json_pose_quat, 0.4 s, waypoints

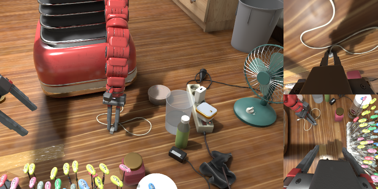R 591 -187 246, 6 43 -90, 98 -19 -2, 80. L 477 49 18, 33 -20 -92, 40 92 -5, 16. Camera 1100 -4 713, -73 20 -65, 26 96 0
{"right": {"position": [0.591, -0.187, 0.246], "rotation": [0.150, -0.756, -0.617, -0.163], "gripper": 0.080}, "left": {"position": [0.477, 0.049, 0.018], "rotation": [0.183, 0.195, 0.961, -0.066], "gripper": 0.016}}

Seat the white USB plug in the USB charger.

{"right": {"rotation": [0.149, -0.756, -0.617, -0.163]}, "left": {"position": [0.474, 0.071, 0.061], "rotation": [0.185, 0.247, 0.950, -0.052], "gripper": 0.000}}
